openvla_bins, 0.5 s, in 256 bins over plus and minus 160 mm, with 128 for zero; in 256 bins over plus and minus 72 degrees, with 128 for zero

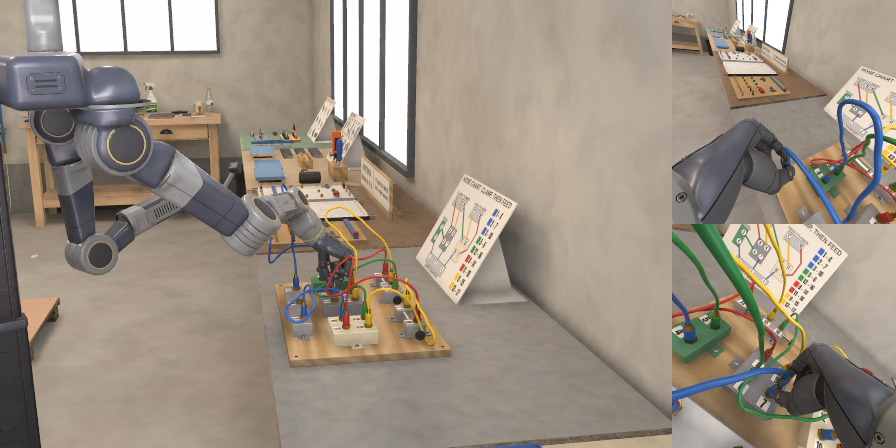R -1 141 1789, -1 95 32, 96 -7 26, 0, tips 15 36 124, 16 54 126, 7 43 69, -10 41 62, -21 40 56. L -175 14 1942, 74 67 12, -7 24 -97, 2, tips 15 -35 124, 16 -58 125, 7 -45 63, -11 -44 55, -22 -41 51. Base. Camera 1524, -1 -97 -25

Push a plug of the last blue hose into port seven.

127 141 129 128 128 128 2 128 123 130 127 132 130 128 128 125 128 128 126 127 129 126 128 128 128 128 128 128 0 128 128 128 128 128 128 128 128 128 128 128 128 128 128 128 128 128 128
